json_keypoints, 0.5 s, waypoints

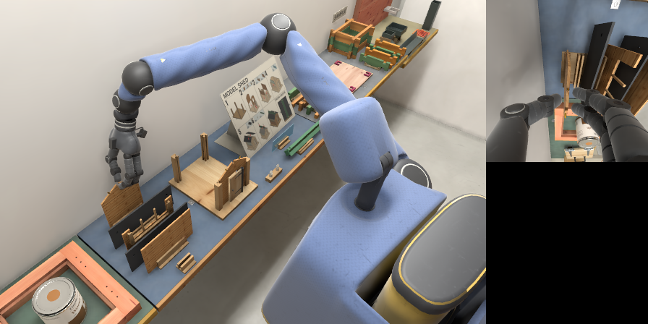R 695 287 188, -10 33 -94, -98 -20 4, 18, tips 0 -21 176, 15 19 178, -15 19 178. Base. Camera -148 535 1066, 53 -47 -70, -65 -76 2
{"arm": {"points": [707.9, 247.5, 300.4, 713.8, 290.6, 187.0, 677.1, 283.1, 188.4], "thumb": [0.0, -20.7, 176.2], "index": [15.2, 19.2, 178.2], "middle": [-15.2, 19.4, 177.9]}, "base": [0.0, 0.0, 0.000]}

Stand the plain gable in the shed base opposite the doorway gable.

{"arm": {"points": [707.4, 247.9, 286.8, 705.7, 289.5, 173.8, 684.4, 285.2, 174.6], "thumb": [0.0, -13.3, 176.2], "index": [15.2, 10.1, 178.3], "middle": [-15.2, 10.4, 178.0]}}
